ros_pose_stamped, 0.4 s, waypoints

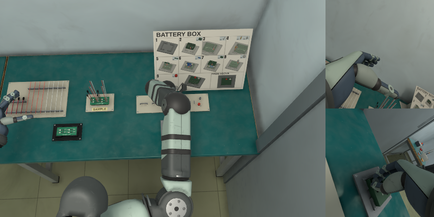R 414 -377 44, 1 -1 -100, -99 -16 -1, 8, tips 13 30 104, 20 50 105, 5 50 105, -8 36 47. L 526 148 387, 30 -95 -9, -95 -28 -13, 81, tips 13 10 103, 18 -89 104, 3 -89 105, -11 -90 102. Base. Camera -4 -146 1279, 38 -14 -92, -33 -94 0
right_pose: {position: {x: 0.4135, y: -0.3771, z: 0.0437}, orientation: {x: -0.761, y: 0.649, z: -0.008, w: 0.002}}
right_gripper: {position: 0.0080}
right_thumb: {thumb_x: 0.0128, thumb_y: 0.0298, thumb_z: 0.1045}
right_index: {index_x: 0.0197, index_y: 0.0504, index_z: 0.1054}
right_middle: {middle_x: 0.0049, middle_y: 0.0504, middle_z: 0.1052}
right_ring: {ring_x: -0.0083, ring_y: 0.0358, ring_z: 0.0472}
left_pose: {position: {x: 0.5258, y: 0.1480, z: 0.3875}, orientation: {x: 0.564, y: -0.477, z: 0.568, w: 0.362}}
left_gripper: {position: 0.0806}
left_thumb: {thumb_x: 0.0126, thumb_y: 0.0103, thumb_z: 0.1033}
left_index: {index_x: 0.0178, index_y: -0.0890, index_z: 0.1043}
left_middle: {middle_x: 0.0033, middle_y: -0.0895, middle_z: 0.1053}
left_ring: {ring_x: -0.0106, ring_y: -0.0901, ring_z: 0.1021}
base: {forward: 0.0000, left: 0.0000, turn_left: 0.000}

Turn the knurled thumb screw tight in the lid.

right_pose: {position: {x: 0.4112, y: -0.3769, z: 0.0426}, orientation: {x: -0.434, y: 0.901, z: -0.001, w: 0.002}}
right_gripper: {position: 0.0000}
right_thumb: {thumb_x: 0.0128, thumb_y: 0.0358, thumb_z: 0.1024}
right_index: {index_x: 0.0197, index_y: 0.0467, index_z: 0.1038}
right_middle: {middle_x: 0.0049, middle_y: 0.0468, middle_z: 0.1036}
right_ring: {ring_x: -0.0083, ring_y: 0.0354, ring_z: 0.0475}
left_pose: {position: {x: 0.5254, y: 0.1478, z: 0.3877}, orientation: {x: 0.563, y: -0.478, z: 0.569, w: 0.362}}
base: {forward: 0.0001, left: -0.0001, turn_left: 0.000}
